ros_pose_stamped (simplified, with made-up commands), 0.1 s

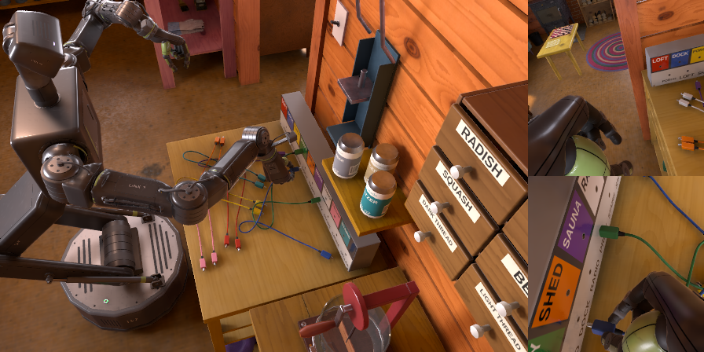R 672 -174 54, 58 44 -68, -5 -82 -58, 2, tips 15 34 124, 16 57 125, 7 45 62, -10 43 56, -22 42 51. L 396 212 246, 8 -36 -93, -97 -23 0, 12, tips 15 -27 125, 15 -65 125, 6 -44 74, -10 -40 66, -21 -39 59. Base. Camera 325 -985 1125, 19 59 -78, 96 -29 1
right_pose: {position: {x: 0.6717, y: -0.1735, z: 0.0536}, orientation: {x: -0.910, y: 0.116, z: -0.284, w: 0.281}}
right_gripper: {position: 0.0024}
right_thumb: {thumb_x: 0.0152, thumb_y: 0.0338, thumb_z: 0.1240}
right_index: {index_x: 0.0159, index_y: 0.0573, index_z: 0.1252}
right_middle: {middle_x: 0.0065, middle_y: 0.0453, middle_z: 0.0624}
right_ring: {ring_x: -0.0099, ring_y: 0.0427, ring_z: 0.0559}
right_little: {little_x: -0.0222, little_y: 0.0416, little_z: 0.0513}
left_pose: {position: {x: 0.3963, y: 0.2123, z: 0.2457}, orientation: {x: 0.771, y: -0.608, z: 0.147, w: 0.118}}
left_gripper: {position: 0.0119}
left_thumb: {thumb_x: 0.0153, thumb_y: -0.0274, thumb_z: 0.1245}
left_index: {index_x: 0.0153, index_y: -0.0650, index_z: 0.1253}
left_middle: {middle_x: 0.0062, middle_y: -0.0437, middle_z: 0.0744}
left_ring: {ring_x: -0.0096, ring_y: -0.0401, ring_z: 0.0657}
left_little: {little_x: -0.0213, little_y: -0.0391, little_z: 0.0594}
base: {forward: 0.0000, left: 0.0000, turn_left: 0.000}

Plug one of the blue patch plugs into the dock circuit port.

right_pose: {position: {x: 0.6788, y: -0.1769, z: 0.0535}, orientation: {x: -0.909, y: 0.115, z: -0.287, w: 0.280}}
right_gripper: {position: 0.0000}
right_thumb: {thumb_x: 0.0191, thumb_y: 0.0621, thumb_z: 0.1118}
right_index: {index_x: 0.0218, index_y: 0.0303, index_z: 0.1115}
right_middle: {middle_x: 0.0065, middle_y: 0.0452, middle_z: 0.0623}
right_ring: {ring_x: -0.0100, ring_y: 0.0429, ring_z: 0.0556}
right_little: {little_x: -0.0213, little_y: 0.0411, little_z: 0.0507}
left_pose: {position: {x: 0.3965, y: 0.2123, z: 0.2456}, orientation: {x: 0.771, y: -0.609, z: 0.147, w: 0.118}}
left_gripper: {position: 0.0120}
left_thumb: {thumb_x: 0.0153, thumb_y: -0.0275, thumb_z: 0.1245}
left_index: {index_x: 0.0150, index_y: -0.0655, index_z: 0.1253}
left_middle: {middle_x: 0.0062, middle_y: -0.0436, middle_z: 0.0744}
left_little: {little_x: -0.0211, little_y: -0.0391, little_z: 0.0595}
